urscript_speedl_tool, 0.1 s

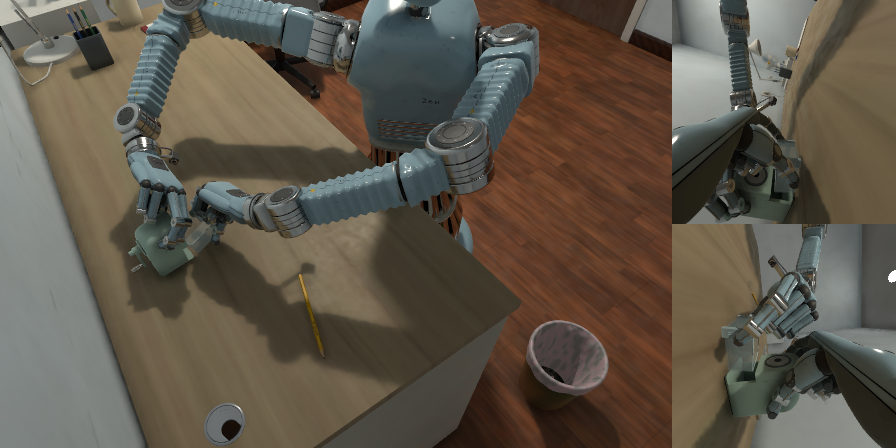R -375 658 541, -35 65 -68, 75 -24 -62, 64, tips 16 44 128, 25 124 129, 6 124 128, -10 64 57, -22 62 51. L -306 702 599, -55 80 -24, 62 20 -76, 31, tips 15 -52 129, 15 -130 128, 7 -70 67, -9 -65 58, -22 -63 51. Camera 1487, -5 77 64, 100 6 0

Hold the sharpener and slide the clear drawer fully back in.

speedl(in_tool([0.000, 0.000, 0.000, 0.00, 0.00, 0.00]), a=5) # right
rq_move(140) # right
set_thumb([0.000, 0.000, 0.000]) # right
set_index([0.000, 0.000, 0.000]) # right
set_middle([0.000, 0.000, 0.000]) # right
set_ring([0.000, 0.000, 0.000]) # right
set_little([0.000, 0.000, 0.000]) # right
speedl(in_tool([-0.018, -0.002, -0.017, 0.02, -0.06, 0.03]), a=5) # left
rq_move(216) # left
set_thumb([0.000, 0.000, 0.000]) # left
set_index([0.000, 0.000, 0.000]) # left
set_middle([0.000, 0.000, 0.000]) # left
set_ring([0.000, 0.000, 0.000]) # left
set_little([0.000, 0.000, 0.000]) # left
